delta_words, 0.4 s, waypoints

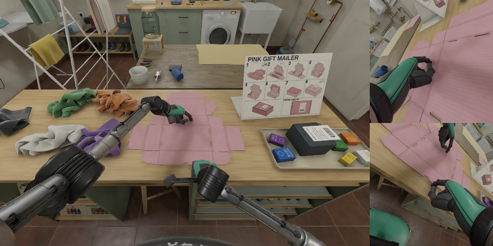R 49 557 225, -1 100 -10, 1 10 100, 0, tips 33 78 95, 28 110 121, 6 40 64, -10 37 59, -22 37 55. L -26 565 513, 5 100 3, -78 6 -63, 0, tips 33 -78 94, 29 -110 121, 6 -40 64, -10 -37 59, -22 -38 54. Base. Head 0 46. Camera 571, 0 73 68, 100 0 0

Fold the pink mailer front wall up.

R right 1 down 5 away 11 tipaway 2t500500500i500500500m500500500r500500501l500500500 L left 3 down 13 near 4 tipnear 2 tipleft 3t500500500i500513504m500500500r500500500l500500501 B500500500 E501500
